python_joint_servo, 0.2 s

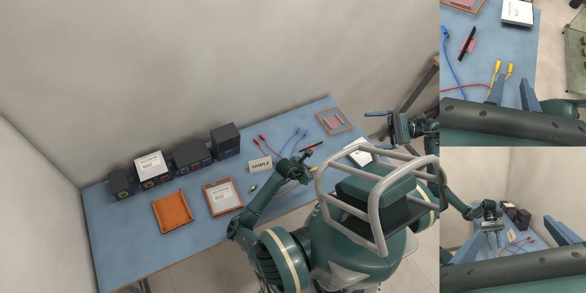R joints -15 46 52 124 -46 78 -65, 315 -309 332, 42 91 -7, 85 -37 37, 110. L joints 34 6 -52 113 -128 82 -16, 341 -132 108, 2 -71 -70, -100 -3 0, 28. Torso joints 416. Base. Camera -62 410 1196, 52 -19 -83, -39 -92 -4
right.servo_j([-0.256, 0.806, 0.913, 2.163, -0.797, 1.369, -1.130])
right.gripper.move(0.110)
left.servo_j([0.599, 0.109, -0.902, 1.980, -2.241, 1.435, -0.274])
left.gripper.move(0.028)
torso.move(0.416)
base.move(0.000, 0.000, 0.000)

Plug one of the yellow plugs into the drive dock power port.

left.servo_j([0.572, 0.074, -0.958, 1.886, -2.295, 1.352, -0.314])
